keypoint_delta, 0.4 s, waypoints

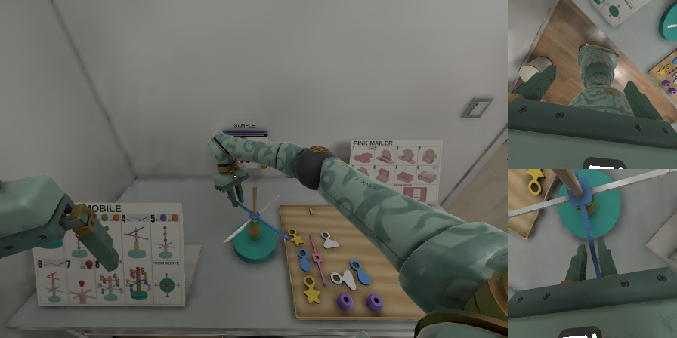R -57 450 455, 19 97 -18, -68 0 -74, 19. L -233 218 92, 0 100 0, 89 0 46, 110. Base. Head -27 34. Camera 616, 0 57 82, 100 0 0

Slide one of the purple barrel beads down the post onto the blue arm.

R495492505504499503498499497 L500500500 B500500500
